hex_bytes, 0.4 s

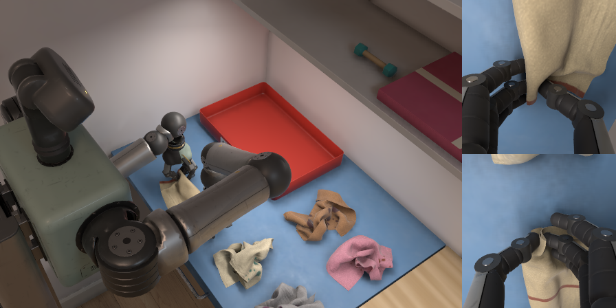R -41 1327 952, -1 100 1, -86 0 -52, 0, tips 0 -7 143, 23 22 147, 0 11 144, -23 22 146. L -166 1326 1155, 0 100 1, -85 0 -52, 0, tips 0 6 142, 23 -22 147, 0 -11 144, -23 -21 146. Base. Camera 1349, 0 73 69, 100 -1 0

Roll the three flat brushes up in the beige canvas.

8037FE7728447DC7FDFFF8008008008008008008008008008008008007F880578083F7F47FAFFF800800800800800800800800800800800800800800800
